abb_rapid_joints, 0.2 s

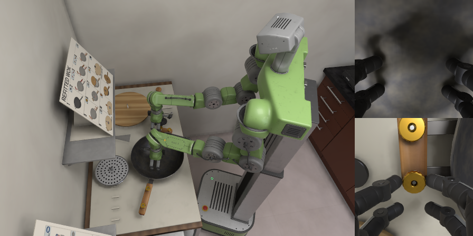R joints -20 10 58 30 41 -121 -34, 553 -26 103, 0 0 -100, -9 100 0, 26, tips 18 -21 147, 18 21 147, -18 21 147, -18 -21 147. L joints -4 -19 84 19 32 -101 133, 491 166 31, 0 0 -100, 13 -99 0, 71, tips 18 43 147, 18 -43 146, -18 -43 147, -18 43 147. Torso joints 779. Base. Camera 200 825 1327, 16 -61 -78, -96 -29 2
T_ROB_R: MoveAbsJ [-20.1,9.8,57.7,30.1,41.4,-121.2,-33.5], vmax, fine, tool0;
T_ROB_R: g_MoveTo 25.5;
T_ROB_R: Set_thumb [18.1,-20.5,146.8];
T_ROB_R: Set_index [18.4,21.0,146.8];
T_ROB_R: Set_middle [-18.4,20.5,146.5];
T_ROB_R: Set_ring [-18.4,-20.7,146.6];
T_ROB_L: MoveAbsJ [-4.2,-19.5,84.5,19.2,31.6,-101.2,132.9], vmax, fine, tool0;
T_ROB_L: g_MoveTo 70.5;
T_ROB_L: Set_thumb [18.3,43.2,146.8];
T_ROB_L: Set_index [18.4,-43.3,146.5];
T_ROB_L: Set_middle [-18.4,-43.3,146.5];
T_ROB_L: Set_ring [-18.4,42.6,146.8];
Set_torso [779.4];
Set_base [0.0,0.0,0.0];

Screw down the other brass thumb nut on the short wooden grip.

T_ROB_R: MoveAbsJ [-20.6,10.9,55.6,31.8,41.9,-122.1,-48.3], vmax, fine, tool0;
T_ROB_R: g_MoveTo 17.2;
T_ROB_R: Set_thumb [18.1,-14.8,146.8];
T_ROB_R: Set_index [18.4,17.9,146.9];
T_ROB_R: Set_middle [-18.4,15.6,146.5];
T_ROB_R: Set_ring [-18.4,-15.6,146.6];
T_ROB_L: MoveAbsJ [-4.3,-19.5,82.8,19.4,30.4,-99.4,132.3], vmax, fine, tool0;
T_ROB_L: g_MoveTo 71.0;
T_ROB_L: Set_thumb [18.3,43.1,146.8];
T_ROB_L: Set_index [18.4,-43.9,146.6];
T_ROB_L: Set_middle [-18.4,-47.9,147.5];
T_ROB_L: Set_ring [-18.4,45.2,148.5];
Set_torso [778.6];
